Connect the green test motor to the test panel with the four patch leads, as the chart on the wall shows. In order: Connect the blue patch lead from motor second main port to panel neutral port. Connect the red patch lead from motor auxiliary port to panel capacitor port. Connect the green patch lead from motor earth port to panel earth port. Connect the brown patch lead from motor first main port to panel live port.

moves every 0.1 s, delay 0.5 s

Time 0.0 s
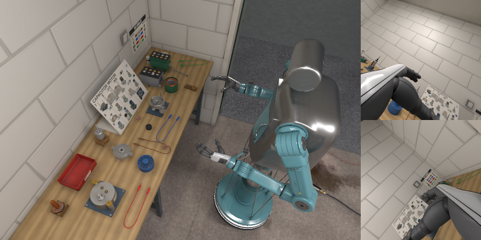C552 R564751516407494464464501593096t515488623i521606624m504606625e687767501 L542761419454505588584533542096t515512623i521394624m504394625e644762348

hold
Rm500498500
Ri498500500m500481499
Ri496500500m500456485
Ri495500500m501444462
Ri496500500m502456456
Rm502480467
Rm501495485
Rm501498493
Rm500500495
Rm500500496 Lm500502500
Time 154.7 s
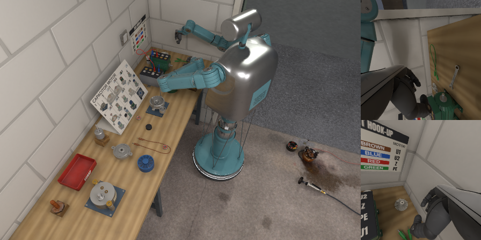C552 R503786666470595493475499597015t517526606i517568608m507544574e593765629 L517790613427557537454500411014t517473606i517432607m506456574e486759527

R504535501500498499500
R502526501
R501515500
R500505500
hold
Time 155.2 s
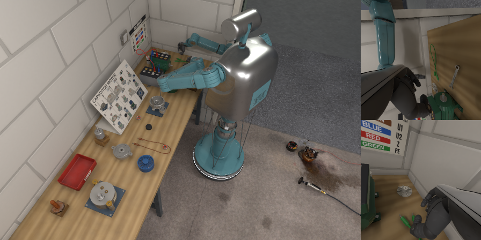C552 R508813667467594489469500595015t517526606i517568608m507544574e602776626 L517790613427557537454500411014t517473606i517432607m506456574e486759527

hold
hold
R493502498500499500500
R487505496
R485509495500499500500
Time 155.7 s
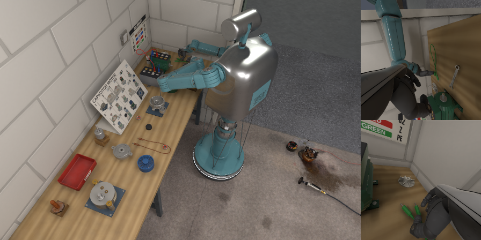C552 R509822667468594489468500595015t517526606i517568608m507544574e602777625 L517790613427557537454500411014t517473606i517432607m506456574e486759527

R487512496501499500500
R491513497
R496514498t500502500i500497500
R499512500i500497499
R500509500t501510497i502490496m500500498
R500505500t500503500i500498500m499500500
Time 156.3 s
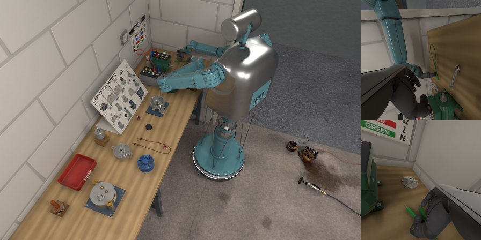C552 R504825666468594489467500594015t517526606i517568608m507544574e596774623 L517790613427557537454500411014t517473606i517432607m506456574e486759527

R501504500499500500500t501506498i501494498m500500499
Rt501510496i502490496m500500497
Rt501512494i502487494
Rt502517491i503484491m500500497
Rt503520488i504483489m500500497
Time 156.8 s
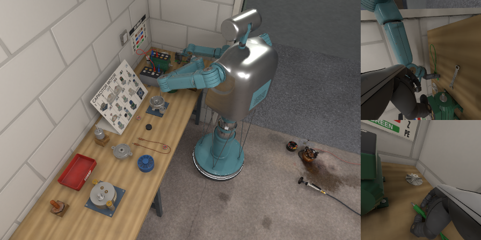C552 R502830665468594490466499594005t518532605i519561606m506544573e594773621 L517790613427557538454500411014t517473606i517432607m506456574e486759527

Rt503520488i504481488m500500497
Rt503521486i505479486m500500497
Rm500500497
Rm500500497
hold
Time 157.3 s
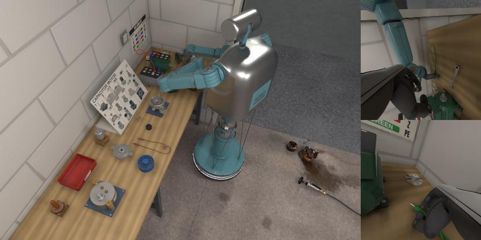C552 R502830666467594489466499594000t518536605i519558606m506544569e594773621 L517790613427557537454500411014t517473606i517432607m506456574e486759527

Rm500500497
hold
R501498500
R500491500
R495480502500500500500t502520486i505479484m500501500
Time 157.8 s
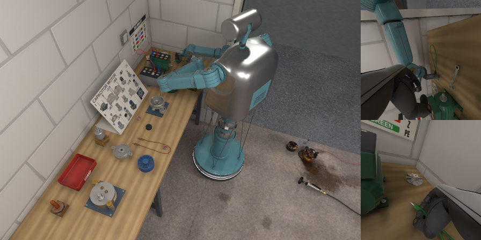C552 R502830665467594489466499594000t519537605i518558607m506544565e594773621 L517790613427557537454500411014t517473606i517432607m506456574e486759527

R489469504t501516489i504482487m500501499e493487508
R483460507501499499500t500513492i503485490m500501498e485477510
R479454511501499498500t500509495i502488493m500501498e479466511
R478449511501499498500t501508496i502490494m500500499e477458512
R480447511501498498500t501508496m500500501e479453512
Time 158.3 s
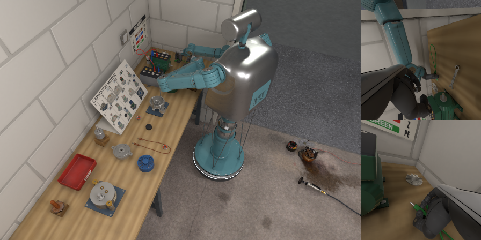C552 R502826666468594489466500594000t519537605i518558607m506544563e594773622 L517790613427557537454500411014t517473606i517432607m506456574e486759527

R482446509501498498500e481452508
R485445506501497498500e483452505
R488444503501496498500e486455503
R490443500501496498500e488455499
R493444497500495498500e492458498
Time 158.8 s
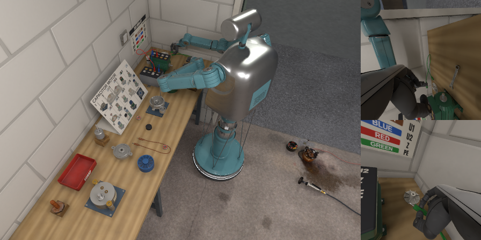C552 R492802671470595490464499593000t518537605i521557607m506545561e584755628 L517790613427557537454500411014t517473606i517432607m506456574e486759527

R496443495500495498500e495459498
R500444492501494498500e499463502
R502444489501493498500e502465502
R505446487501493498500e505465504
R507449486501493498500e506468504
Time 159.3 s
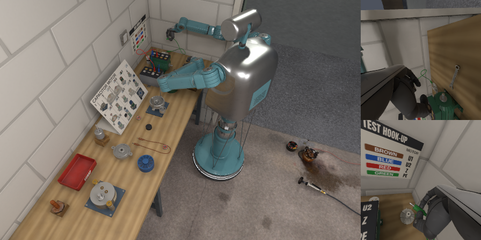C552 R486772672474596489458499591000t518536605i520557607m506545562e577731629 L517790613427557537454500411014t517473606i517432607m506456574e486760527

R509453485500494497500t502509495i501489493e508471502 Le499499500
R510457485500494498500e508476502
R511460485501494498500t502508496e507478502
R511463485501494498500e508480501
R511467486501494498500
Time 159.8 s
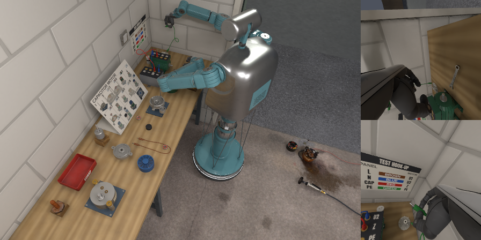C552 R487744666479597489448499585000t518536605i520557607m506545562e579712630 L517790613427557537454500411014t517473606i517432607m506456574e486759527

R510470487501494498500
R510473488501495498500
R510476489501496498500
R509479490501496499500
R509482491501497499500
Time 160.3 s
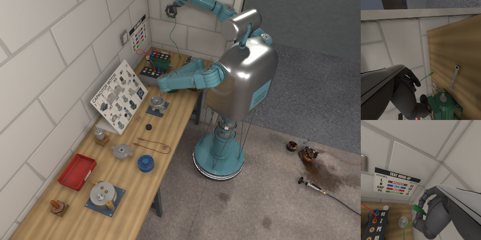C552 R492725659484598488440499580000t518536606i523557607m506545562e583701631 L517790613427557537454500411014t517473606i517432607m506456574e486759527

R508484492500497499500
R506487493500497499500t503509495
R504492496
R502497498
hold
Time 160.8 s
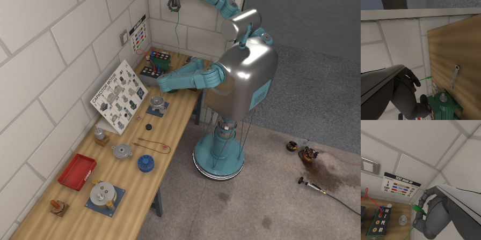C552 R498711653488599490433499574000t518536606i523556607m506545562e586695630 L517790613427557537454500411014t517473606i517432607m506456574e486759527

hold
hold
hold
hold
hold
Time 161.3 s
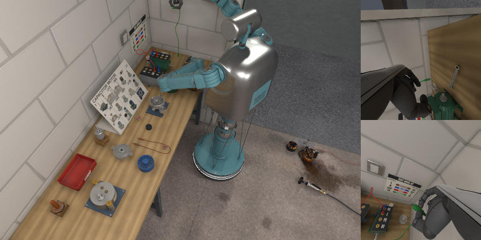C552 R500707651489599489431500572000t519536606i523557607m506545562e587693630 L517790613427557537454500411014t517473606i517432607m506456574e486759527

hold
hold
hold
hold
hold
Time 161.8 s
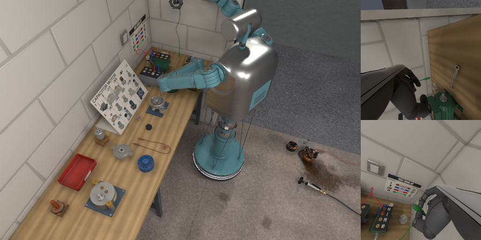C552 R500707651489599489431500572000t519536606i523557607m506545562e587693630 L517790613427557537454500411014t517473606i517432607m506456574e486759527

hold
Rt503509496i498489492
hold
hold
Ri500490493
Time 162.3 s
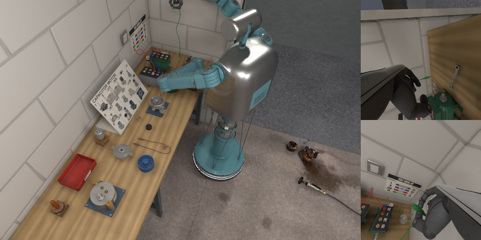C552 R500707651489599489431500572000t519536606i523557607m506545562e587693630 L517790613427557537454500411014t517473606i517432607m506456574e486759527

hold
hold
hold
Ri497489492
hold
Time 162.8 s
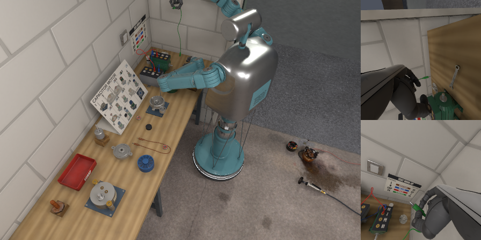C552 R500707651489599489431500572000t520536606i521557607m506545562e587693630 L517790613427557537454500411014t517473606i517432607m506456574e486759527

hold
Rt502510496i500490494
hold
Ri502492495
hold
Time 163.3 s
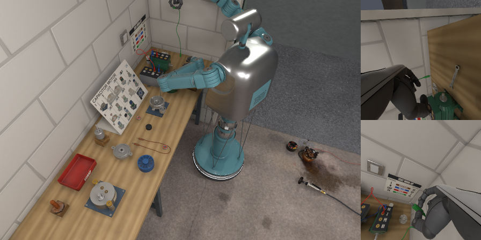C552 R500707651489599489431500572001t520536606i520557607m506545562e587693630 L517790613427557537454500411014t517473606i517432607m506456574e486759527

hold
Rt501509495i501490493
hold
hold
hold
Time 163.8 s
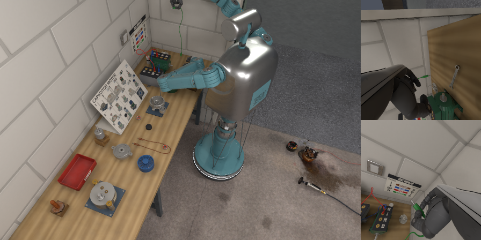C552 R500707651489599489431500572000t521536606i519557607m506545562e587693630 L517790613427557537454500411014t517473606i517432607m506456574e486759527

hold
hold
hold
hold
hold
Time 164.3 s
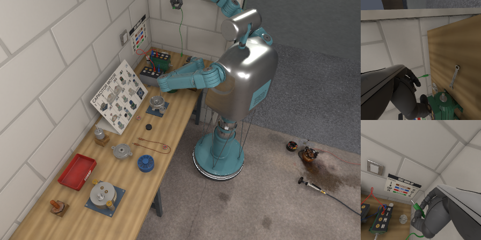C552 R500707651489599489431500572000t522536606i519557607m506545562e587693630 L517790613427557537454500411014t517473606i517432607m506456574e486759527

Rt499509495i502491494
hold
hold
hold
hold
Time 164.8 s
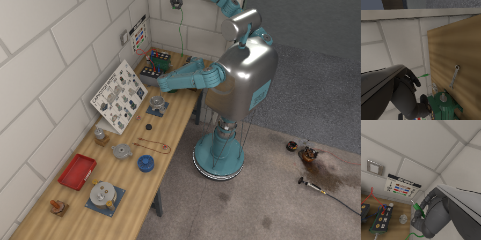C552 R500707651489599489431500572000t522536606i519557607m506545562e587693630 L517790613427557537454500411014t517473606i517432607m506456574e486759527

hold
hold
hold
hold
hold
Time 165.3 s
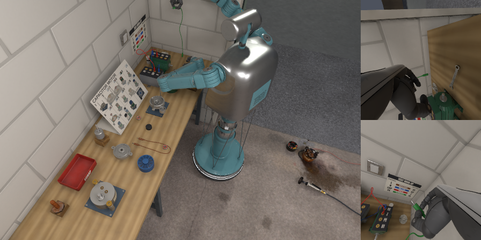C552 R500707651489599489431500572000t521536606i519557607m506545562e587693630 L517790613427557537454500411014t517473606i517432607m506456574e486759527

L504503507500503500500t500503500i500497500
L509506516499508500500t499507500i499493500
L513510527499511500500t499507500i499494500
L516513535499512500500
L515516541499512500500
